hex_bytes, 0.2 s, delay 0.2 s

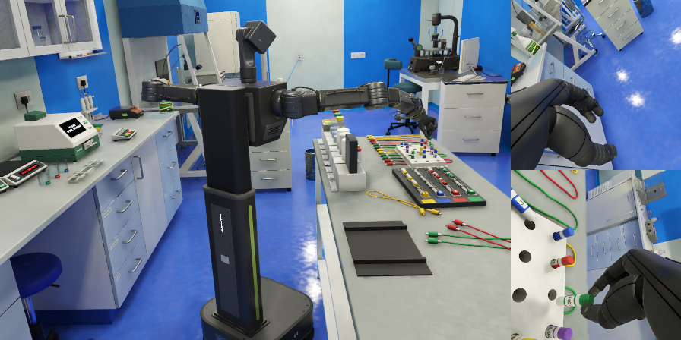R 749 523 1870, 29 92 -26, 69 -2 72, 2, tips 13 29 104, 13 51 105, 5 37 56, -8 34 50, -18 33 45. L -285 480 2263, -1 100 0, 10 0 -99, 36, tips 13 -15 105, 20 -64 105, 6 -64 105, -8 -34 55, -18 -33 50. Base. Camera 614, -2 32 95, 100 6 0

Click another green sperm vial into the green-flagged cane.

64F63E8627E1954951FFF8008008008008008008008008007F480B7F77FC80C7F28048067FC8008008008E0800800800800800800800800800800800800800800800800800800
